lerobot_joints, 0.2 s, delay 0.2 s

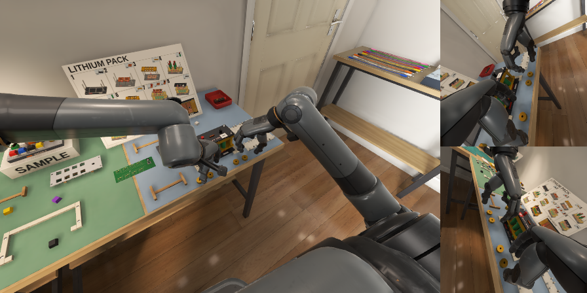R joints -1 47 10 130 72 -87 -21, 463 -286 58, 1 0 -100, 63 78 1, 33, tips 17 22 123, 26 71 124, 6 72 125, -13 40 67. L joints 102 36 -92 105 -112 49 -119, 440 -131 58, 1 2 -100, -75 67 0, 67, tips 16 -5 124, 27 -88 125, 6 -88 124, -13 -40 67. Torso joints 552. Base. Camera 124 -32 505, 63 -27 -73, -40 -92 0
{"right_j1.pos": -1.0, "right_j2.pos": 47.0, "right_j3.pos": 9.9, "right_j4.pos": 130.4, "right_j5.pos": 72.3, "right_j6.pos": -86.6, "right_j7.pos": -20.9, "right_grip.pos": 34, "right_thumb_x.pos": 16.9, "right_thumb_y.pos": 22.2, "right_thumb_z.pos": 123.3, "right_index_x.pos": 25.8, "right_index_y.pos": 71.4, "right_index_z.pos": 124.4, "right_middle_x.pos": 5.6, "right_middle_y.pos": 72.1, "right_middle_z.pos": 125.1, "right_ring_x.pos": -13.1, "right_ring_y.pos": 40.2, "right_ring_z.pos": 67.1, "left_j1.pos": 101.6, "left_j2.pos": 36.2, "left_j3.pos": -92.4, "left_j4.pos": 105.1, "left_j5.pos": -112.0, "left_j6.pos": 49.1, "left_j7.pos": -118.9, "left_grip.pos": 69, "left_thumb_x.pos": 16.4, "left_thumb_y.pos": -5.1, "left_thumb_z.pos": 123.7, "left_index_x.pos": 27.3, "left_index_y.pos": -88.2, "left_index_z.pos": 124.9, "left_middle_x.pos": 5.6, "left_middle_y.pos": -88.2, "left_middle_z.pos": 124.1, "left_ring_x.pos": -13.1, "left_ring_y.pos": -40.3, "left_ring_z.pos": 66.7, "t1.pos": 551.6, "forward.pos": 0.0, "left.pos": 0.0, "turn_left.pos": 0.0}

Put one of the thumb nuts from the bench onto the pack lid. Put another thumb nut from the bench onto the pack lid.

{"right_j1.pos": -1.1, "right_j2.pos": 46.8, "right_j3.pos": 9.1, "right_j4.pos": 130.1, "right_j5.pos": 71.6, "right_j6.pos": -85.9, "right_j7.pos": -21.2, "right_grip.pos": 34, "right_thumb_x.pos": 16.8, "right_thumb_y.pos": 22.3, "right_thumb_z.pos": 123.3, "right_index_x.pos": 25.8, "right_index_y.pos": 70.8, "right_index_z.pos": 124.6, "right_middle_x.pos": 5.6, "right_middle_y.pos": 72.0, "right_middle_z.pos": 125.2, "right_ring_x.pos": -13.1, "right_ring_y.pos": 40.2, "right_ring_z.pos": 67.2, "left_j1.pos": 101.2, "left_j2.pos": 35.8, "left_j3.pos": -92.6, "left_j4.pos": 104.5, "left_j5.pos": -112.4, "left_j6.pos": 48.9, "left_j7.pos": -118.8, "left_grip.pos": 55, "left_thumb_x.pos": 16.4, "left_thumb_y.pos": -14.1, "left_thumb_z.pos": 123.6, "left_index_x.pos": 26.3, "left_index_y.pos": -79.2, "left_index_z.pos": 124.9, "left_middle_x.pos": 5.6, "left_middle_y.pos": -78.2, "left_middle_z.pos": 125.0, "left_ring_x.pos": -13.2, "left_ring_y.pos": -40.3, "left_ring_z.pos": 66.8, "t1.pos": 551.5, "forward.pos": 0.0, "left.pos": 0.0, "turn_left.pos": 0.0}
